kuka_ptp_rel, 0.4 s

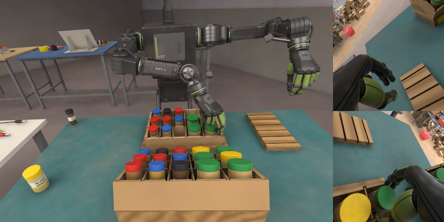R joints 86 -1 -95 74 64 -54 39, 520 167 880, 3 -3 -100, 71 71 0, 54, tips 15 12 124, 24 81 125, 7 81 125, -10 41 60, -22 40 55. L joints 116 83 -106 100 84 -64 17, 481 457 1004, 0 -1 -100, -100 0 0, 15, tips 15 -32 124, 24 -62 126, 7 -62 125, -10 -41 66, -21 -39 59. Torso joints 374. Base. Camera 1116 47 1317, -85 -7 -51, -4 100 -7

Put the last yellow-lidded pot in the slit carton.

R: PTP_REL {A1 2.95, A2 3.72, A3 2.71, A4 3.14, A5 1.99, A6 -3.72, A7 0.23}
R: GRIP(54.4)
R: SET_ring({ring_x 0.1, ring_y -0.1, ring_z 1.6})
R: SET_little({little_x 0.5, little_y -0.5, little_z 1.3})
L: PTP_REL {A1 0.00, A2 -0.08, A3 -0.01, A4 0.00, A5 -0.03, A6 -0.01, A7 0.07}
L: GRIP(14.8)
